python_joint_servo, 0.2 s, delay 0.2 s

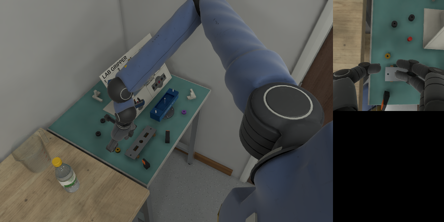R joints 87 87 -118 126 -59 -35 -113, 486 -590 111, 22 -19 -96, -57 -82 3, 34, tips 0 -29 159, 15 27 160, -15 27 160. Torso joints 923. Base. Camera 313 60 1071, -4 -65 -76, -100 5 0
arm.servo_j([1.519, 1.520, -2.063, 2.192, -1.026, -0.604, -1.976])
arm.gripper.move(0.034)
arm.move_thumb(0.000, -0.029, 0.159)
arm.move_index(0.015, 0.027, 0.160)
arm.move_middle(-0.015, 0.027, 0.160)
torso.move(0.923)
base.move(0.000, 0.000, 0.000)

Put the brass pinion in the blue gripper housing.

arm.servo_j([1.512, 1.498, -2.055, 2.149, -1.027, -0.551, -1.988])
arm.move_thumb(0.000, -0.028, 0.158)
